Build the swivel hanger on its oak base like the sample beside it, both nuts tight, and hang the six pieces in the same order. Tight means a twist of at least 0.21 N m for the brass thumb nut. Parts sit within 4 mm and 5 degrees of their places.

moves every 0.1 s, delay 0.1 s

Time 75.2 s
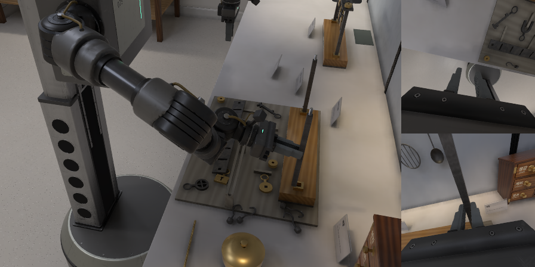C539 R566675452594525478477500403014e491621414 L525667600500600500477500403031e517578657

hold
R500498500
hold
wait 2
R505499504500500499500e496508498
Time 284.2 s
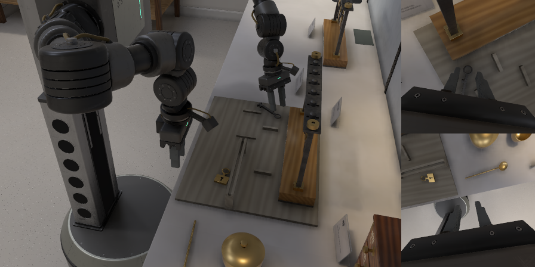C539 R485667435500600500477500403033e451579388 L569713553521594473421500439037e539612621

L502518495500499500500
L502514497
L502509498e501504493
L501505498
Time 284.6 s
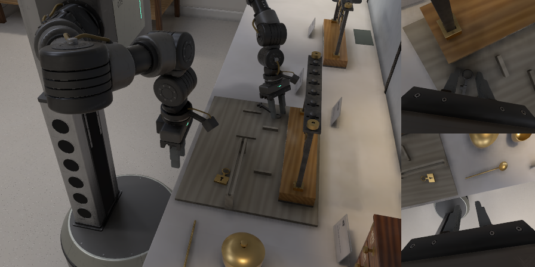C539 R485667435500600500477500403033e451579388 L570720551521594473421500438037e539617617

hold
hold
hold
L500500501500500500497
hold
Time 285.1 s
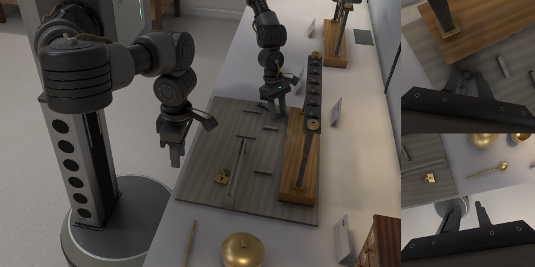C539 R485667435500600500477500403033e451579388 L570721551521594473421500438037e540617616

hold
L500500500500500500497
hold
L500500500500500500497
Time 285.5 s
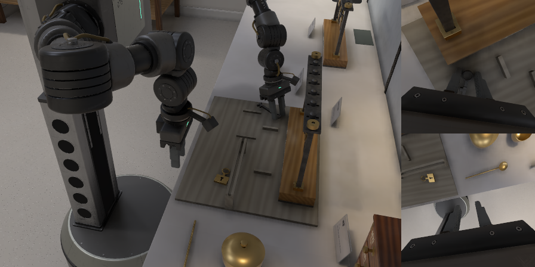C539 R485667435500600500477500403033e451579388 L570721551521594473421500438031e539617616

hold
L500500500500500500497
hold
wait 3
L500484500
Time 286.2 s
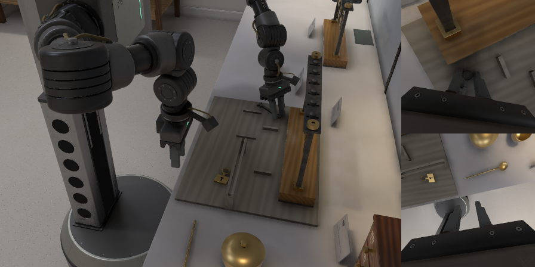C539 R485667435500600500477500403033e451579388 L570721551521594473421500438027e540617616

L500466500
R500499500 L501446500
L499436499500499500500
L501432494497497497500e496455512
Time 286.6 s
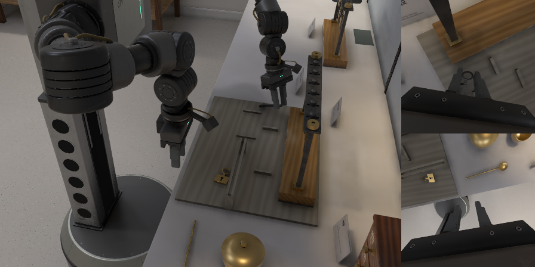C539 R485667435499600500477500403033e451579388 L571706551521594473421500438027e540609619

L502436486493493494500
L504447472487486487500
L506457460481479480500
L508463454479475474500
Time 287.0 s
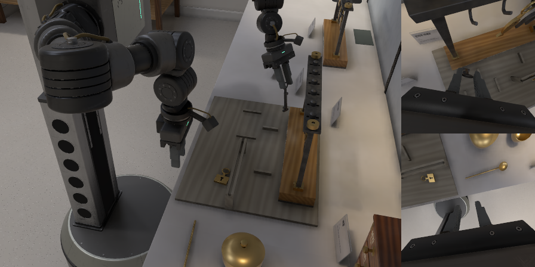C539 R485667435500600500477500403033e451579388 L572682544537586466431501428027e538595623

L508464453480474471500
L507468458484476473500
L505473466489480478500
L507483477496485492500
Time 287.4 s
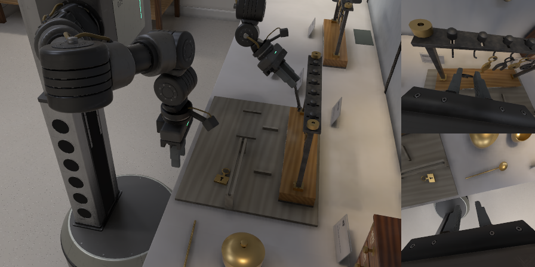C539 R485667435499600500477500403033e452579388 L575669527575557467459500409027e541597607

L508492487502488505500e496486455
L509499497504490514500e495477472
L507501500504492514500e495479484
L504500500503495510500e498492493
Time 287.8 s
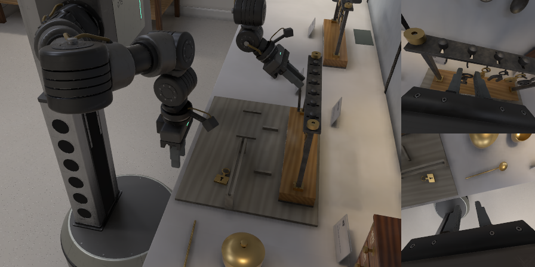C539 R485667435499600500477500403033e452579388 L578666522576562480474500403027e540593588

Le499497497
hold
hold
hold
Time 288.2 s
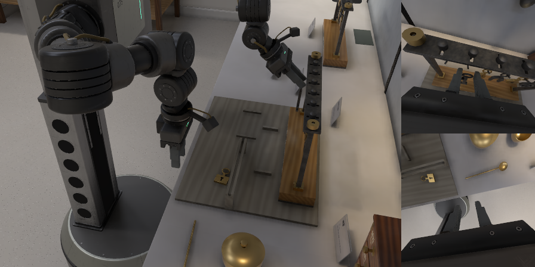C539 R485667435499600500477500403033e451579388 L578666522572567483477500403027e539591586

hold
L505501499
L511502499
L514503499
L513503498
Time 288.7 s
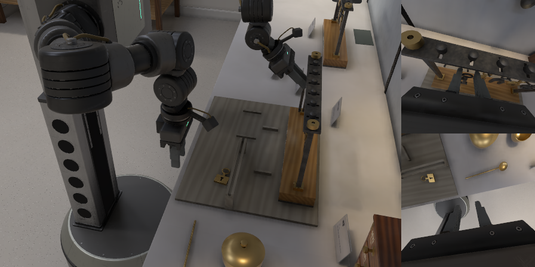C539 R485667435500600500477500403033e451579388 L581666521572567484477500403027e539591587

L511505498
L509507498
L506508498
L504507499
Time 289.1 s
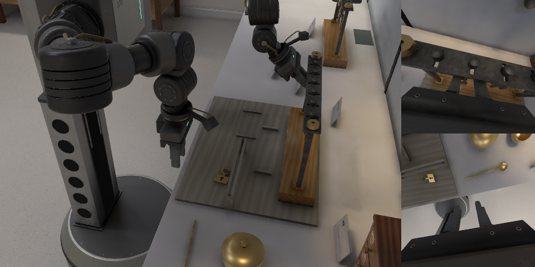C539 R485667435500600500477500403033e451579388 L585669520572567484477500403027e540593587

L502505500
hold
hold
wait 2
L500499500500497500500
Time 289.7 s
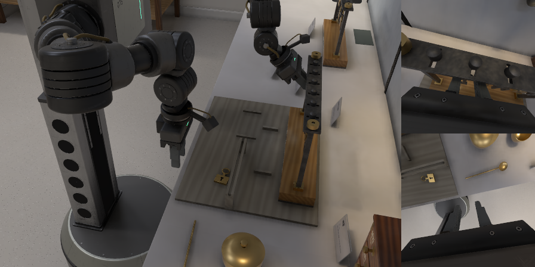C539 R485667435500600500477500403033e451579388 L586670520572567483477500403027e540595587

L500499500500495500506
L499500500500495500500
hold
L500500500
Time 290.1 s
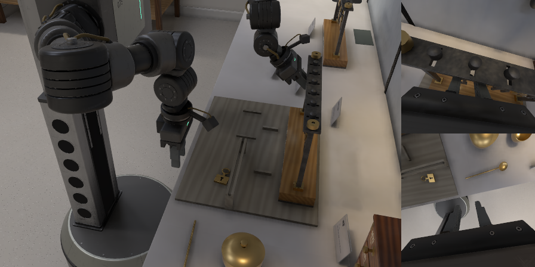C539 R485667435500600500477500403033e451579388 L586670520573567487482500402032e540595584

hold
hold
hold
hold
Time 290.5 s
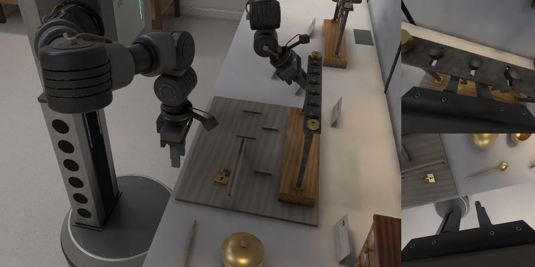C539 R485667435500600500477500403033e451579388 L586670520573567487483500401033e540596584

R507509509500500500467 L489490502
R515519519 L477479505e496475498
R524529531 L464470510500501501500e489449493
R530536538 L456470520501500504500e483434495
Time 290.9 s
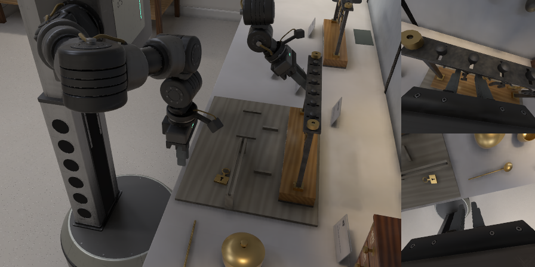C539 R489671439499600500477500403009e457580391 L580665521573567487483500402033e539592584

R533540541 L455480536502500510500e486446514
R534540542 L458494550504500515500e492463535
R535540543 L462505559504500518500e496478551
R535540543 L463508562504501519500e496487557
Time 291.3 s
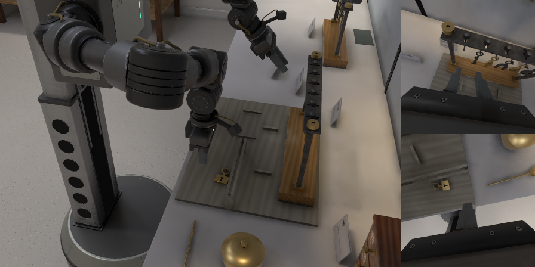C539 R502687455499600500477500403000e481588404 L563659536563577489482501402033e534571589

R531541539 L463509561504501519500
R527541534 L462508560504501519500
R517536522 L462508560504501519500
R508528510 L462508561504501520500
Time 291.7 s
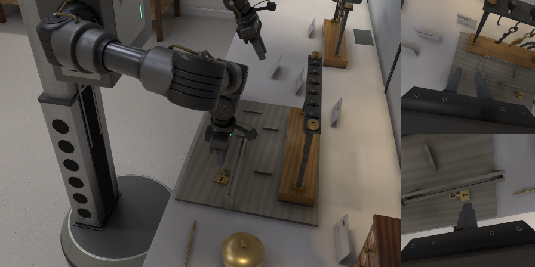C539 R514704470499600500477500403000e497601420 L549662560542590492480501402033e533568612

R502515502 L462508561504501520500e481505563
R500506499 L462507560504501519500e477506560
R500501499 L462507558504501519500e475509557
L465506555504501518500e475513552
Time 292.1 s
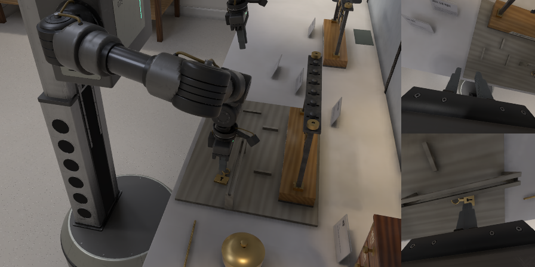C539 R515710471499600500477500403000e499607423 L535665584518598497479501402033e526570638

L473505543503501514500e479510539
L482503529502501510500
L490502514
hold
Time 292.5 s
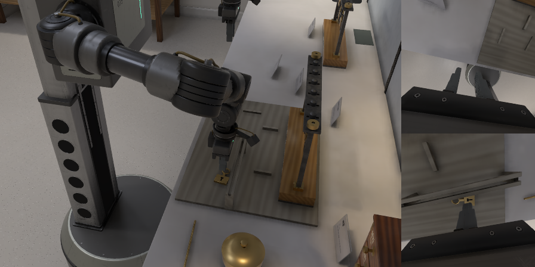C539 R516710472499600500477500403000e499607423 L525667600501600500477500403033e517574654

L499500500
hold
hold
hold
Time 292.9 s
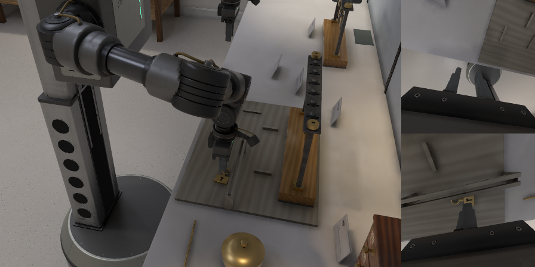C539 R516710471499600500477500403000e499607423 L525667600500600500477500403033e517574655

R499508500500499500500
R498517500e501511502
R498522500500499500500e502513504
R500520500
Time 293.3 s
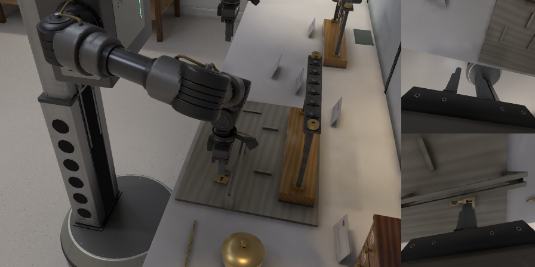C539 R515714471499600500478500402000e499609424 L525667600500600500477500403033e517574655

R499516500
R498512500
R493507501
R488502502
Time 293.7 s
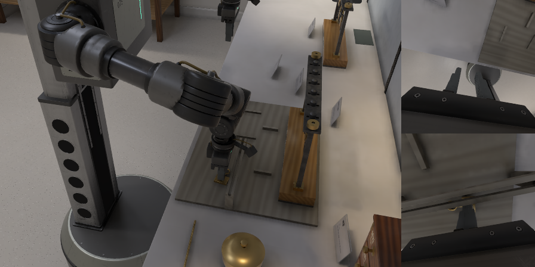C539 R515720472500600500478500402000e499614425 L525667600500600500477500403033e517574655

R489499502
R494497501
hold
hold
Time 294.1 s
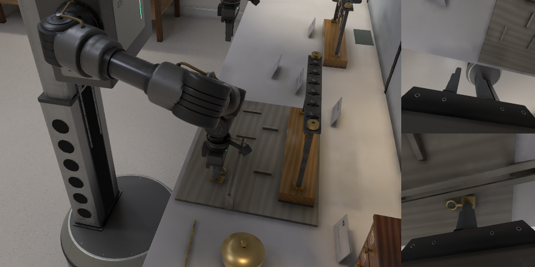C539 R511719472500600500478500402000e499614424 L525667600500600500477500403033e517575655

hold
R500486500500499500500
R500474500500496500535
R502470503500485500500
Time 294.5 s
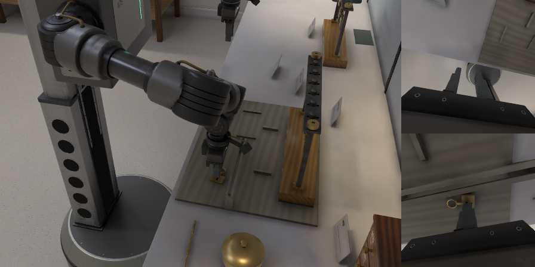C539 R511716472500600500479500402000e499613424 L525667600500600500477500403033e517574655

R503475506500474500500
R505480509500462500500e505479508
R505484510500453500500e506479511
R506487511500450500500e506483512
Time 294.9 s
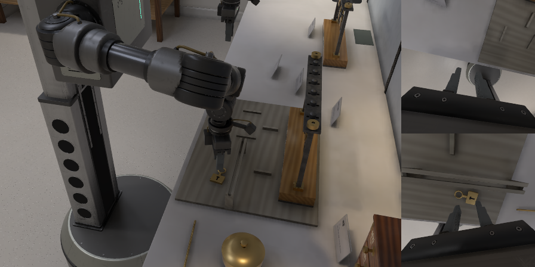C539 R513706475500600500520500402035e500604425 L525667600500600500477500403033e517574655

R506487511500449500500e506483514
R506488511500450500500e505484512
R505491510500454500500e505487513
R504507508500465500500e505503509
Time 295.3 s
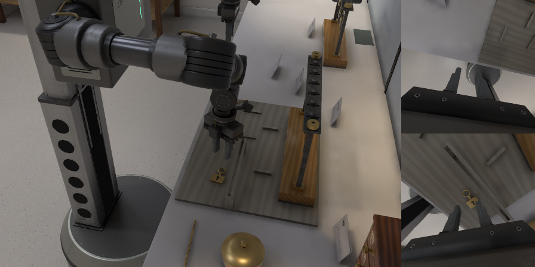C539 R515701479500600500578500437035e502597430 L525667600500600500477500403033e517574655

R502522505500477500500e506515509
R500529502501488500500e504521505
R501525500
R500515500
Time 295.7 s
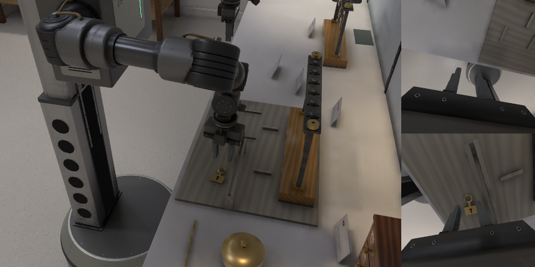C539 R516709481500600500593500463035e504600434 L525667600500600500477500403033e517574655

hold
R500500500
hold
hold
R499508499
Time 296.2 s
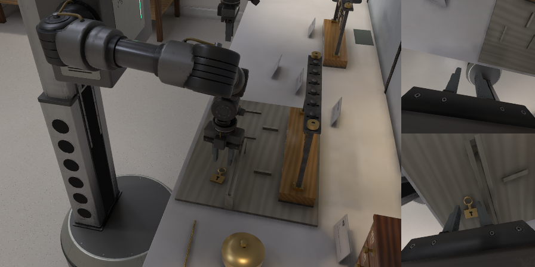C539 R516712481500600501593500463035e505604434 L525667600500600500477500403033e517574655

R498516500e500519499 Le500500501
R498521500e498528497
R499520500
R500516500
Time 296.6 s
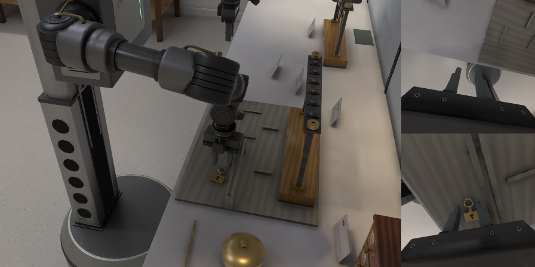C539 R515717481500600501593500463035e504610434 L525667600500600500477500403033e517574655

R499511500
hold
R500502500
hold
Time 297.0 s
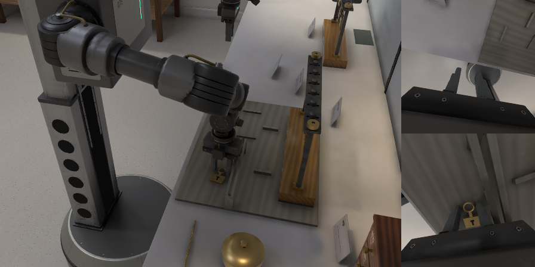C539 R515722481500600501593500462035e504614434 L525667600500600500477500403033e517574655

R500501500500500500497
hold
hold
R500501500500500500497
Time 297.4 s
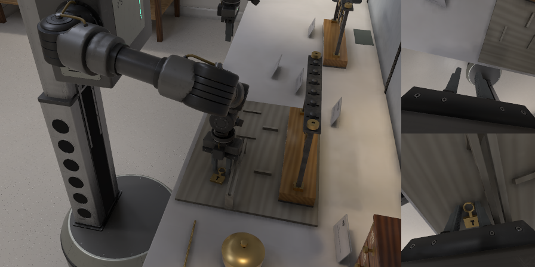C539 R515722481500600500593500463032e504614434 L525667600500600500477500403033e517575655

hold
R500501500500500500497
hold
R500501500500500500497
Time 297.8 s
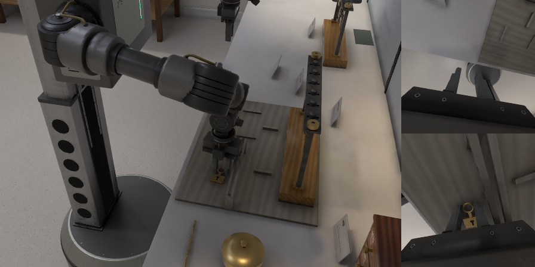C539 R515722481500600500593500463027e504614434 L525667600500600500477500403033e517575655

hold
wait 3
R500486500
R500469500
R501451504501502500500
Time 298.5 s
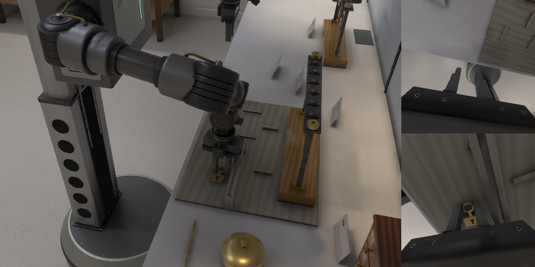C539 R515718481500600500593500462027e504613434 L525667600500600500477500403033e517575655

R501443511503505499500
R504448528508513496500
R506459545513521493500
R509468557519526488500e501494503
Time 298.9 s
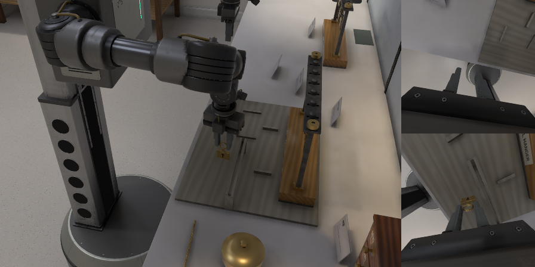C539 R516698488504600508587500451025e503599431 L524667600500600500477500403033e517574655

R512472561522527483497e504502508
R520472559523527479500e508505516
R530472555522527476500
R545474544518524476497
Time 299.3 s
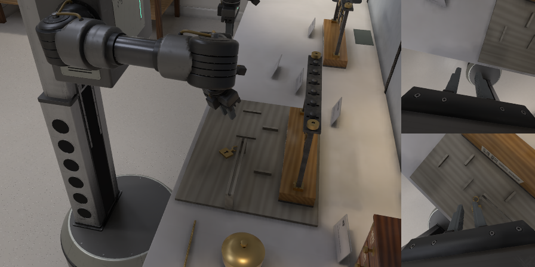C539 R523686512535589528563500423021e505599435 L525667600500600500477500403033e517574655

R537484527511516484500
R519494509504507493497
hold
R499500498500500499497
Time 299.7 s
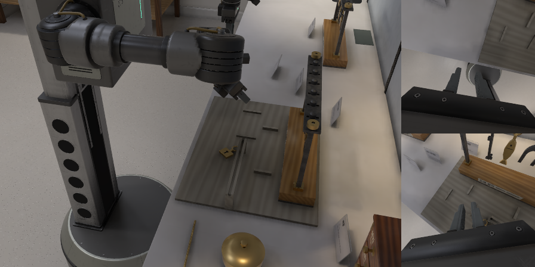C539 R535681521556577530548500412015e508601443 L525667600500600500477500403033e517574655

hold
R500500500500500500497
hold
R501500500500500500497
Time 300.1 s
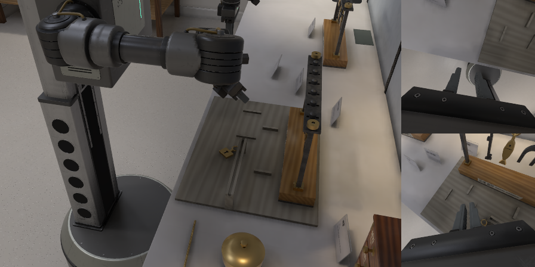C539 R534681521556577530548500412008e508601443 L525667600500600500477500403033e517574655

hold
R500500500500500500540
R496503496498499503540
R492509490494499508540
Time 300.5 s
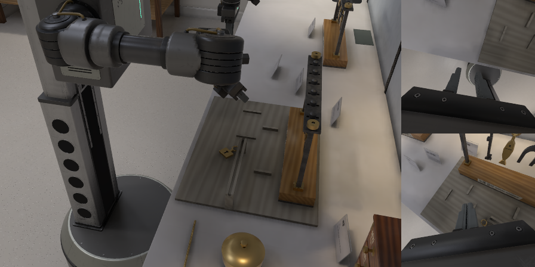C539 R534681521556577530548500412001e508601443 L525667600500600500477500403033e517574655

R485518480489497516540
R478527470484496524530
R474532464481494529500
R472533463481494530500
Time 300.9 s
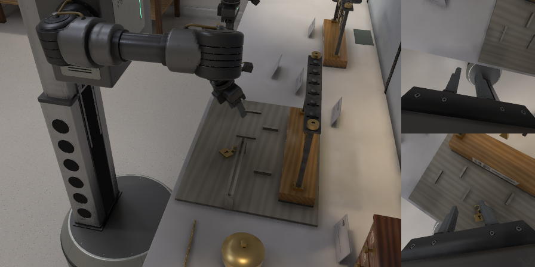C539 R528689512534592518552498415050e508599444 L525667600500600500477500403033e517574655

R476536469485495526500
R483542478489497519500
R491540488494498511500
R496532495e502520508
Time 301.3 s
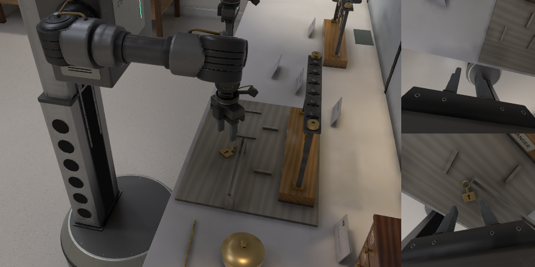C539 R519704501502600501558500418050e509604447 L525667600500600500477500403033e517574655

R499519499
R500509500
hold
hold
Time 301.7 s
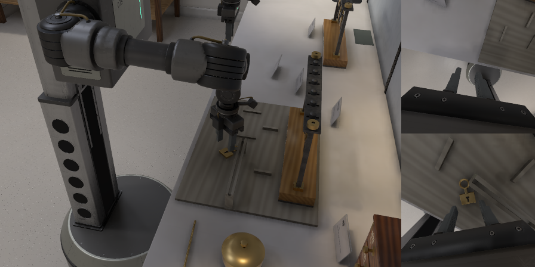C539 R519711500500600500558500419050e510610449 L525667600500600500477500403033e517574655

hold
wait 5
R500508500
R500516500
R500521500
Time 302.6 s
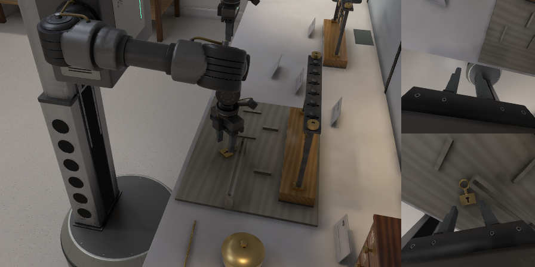C539 R519713501500600500558500419050e510610450 L525667600500600500477500403033e517574655

R501519500500501500500
R500515500
R500510500
R499505500
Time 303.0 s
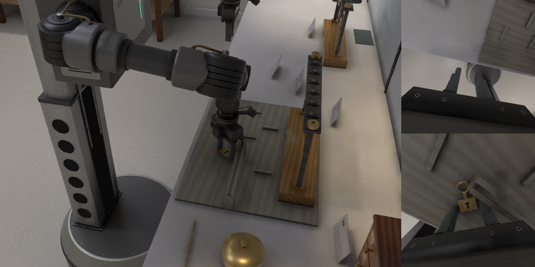C539 R519720501499600500557501418050e510616451 L525667600500600500477500403033e517574655

R500502500
hold
R500500500500500500460
R500500500500500500460
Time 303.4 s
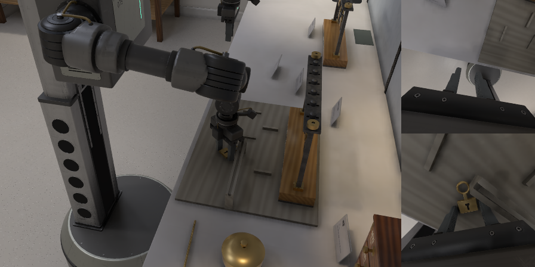C539 R519721501500600500557500418050e510618451 L525667600500600500477500403033e517574655

R500500500500500500460
R500500500500500500460
R500500500500500500490
R500500500500500500490
R500500500500500500490
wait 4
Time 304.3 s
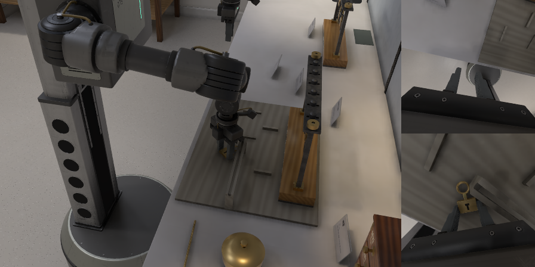C539 R519721501500600500557500418039e510618451 L525667600500600500477500403033e517574655

R494499501
R488499502
R486499503
R489500503
R493500502
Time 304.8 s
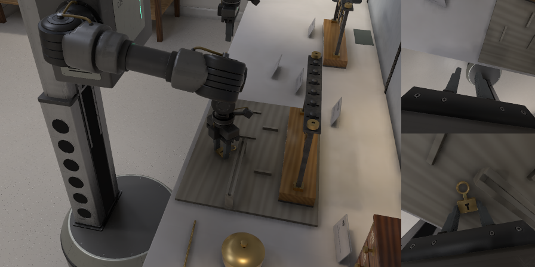C539 R515721501500600500557500418039e510618451 L525667600500600500477500403033e517574655

hold
hold
hold
R500500500500500500510
R500499500500500500509
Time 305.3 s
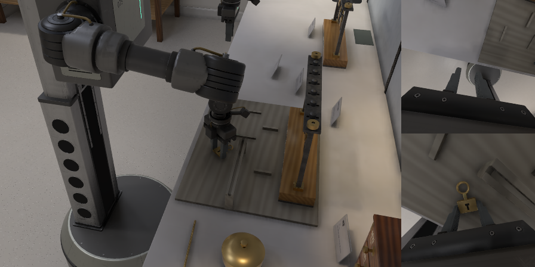C539 R514721502500600500557500418039e510618451 L525667600500600500477500403033e517574655

hold
hold
hold
hold
R500487500
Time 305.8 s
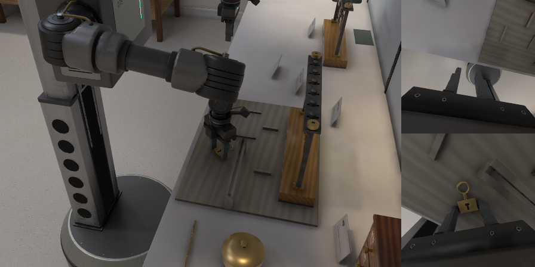C539 R514721502500600500557500418048e510618451 L525667600500600500477500403033e517574655

R502473501
R507462505
R512460509500499500488
R514467511
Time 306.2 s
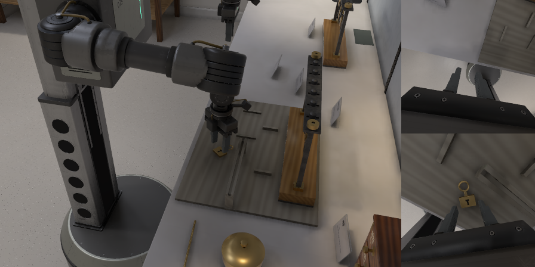C539 R515712502500600500557500418048e510612450 L525667600500600500477500403033e517574655

R514479510
R512498508
R510514506
R505522504e502514510
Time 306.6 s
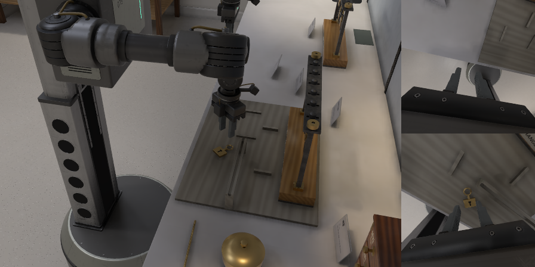C539 R520703507500600500558500419036e511605454 L525667600500600500477500403033e517574655

R502522502
R500514500
hold
hold
